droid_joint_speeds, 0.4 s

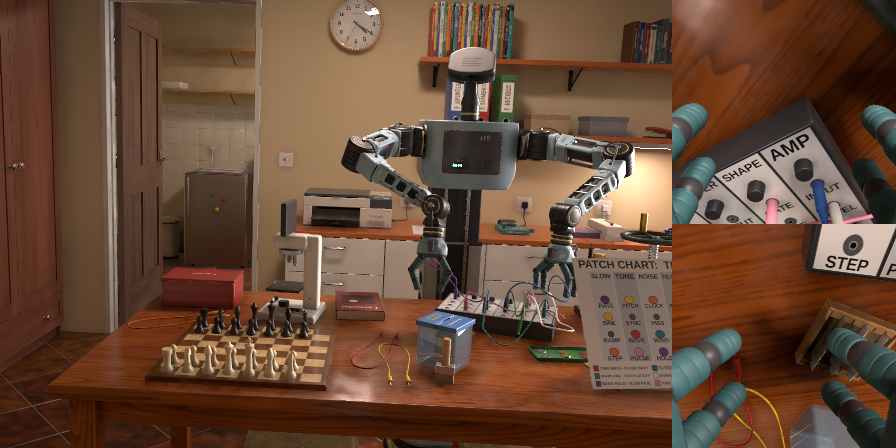R joints 82 40 -109 91 67 -62 -12, 532 -200 883, 23 -7 -97, 29 96 0, 48, tips 19 -32 131, 19 32 131, -19 32 131, -19 -32 131. L joints 85 48 -118 105 -104 55 95, 432 192 858, 5 -7 -100, 84 55 0, 88, tips 19 52 131, 19 -52 131, -19 -52 131, -19 52 131. Torso joints 781. Base. Camera 2295 -552 1319, -99 5 -15, 4 100 3

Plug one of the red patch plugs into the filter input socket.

[-0.02, -0.01, 0.00, -0.02, -0.01, 0.01, 0.00, 0.57, 0.000, 0.000, 0.000, 0.000, 0.000, 0.000, 0.000, 0.000, 0.000, 0.000, 0.000, 0.000, 0.00, 0.00, 0.00, 0.00, 0.01, 0.00, -0.01, 0.21, 0.000, 0.000, 0.000, 0.000, 0.000, 0.000, 0.000, 0.000, 0.000, 0.000, 0.000, 0.000, 0.000, 0.000, 0.000, 0.000]
